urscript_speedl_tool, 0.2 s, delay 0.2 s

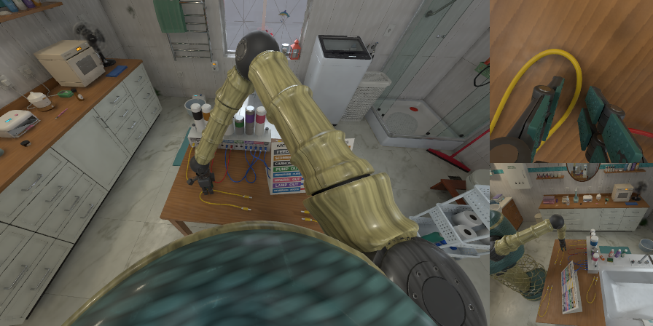R -201 832 466, 0 100 1, -15 -1 99, 30. Base. Head -18 52. Camera 1661, 0 79 61, 100 0 0

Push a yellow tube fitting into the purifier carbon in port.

speedl(in_tool([-0.025, -0.007, -0.135, 0.01, -0.04, 0.00]), a=5)
rq_move(169)
set_base([0.000, 0.000, 0.00])
set_head([0.00, 0.00])
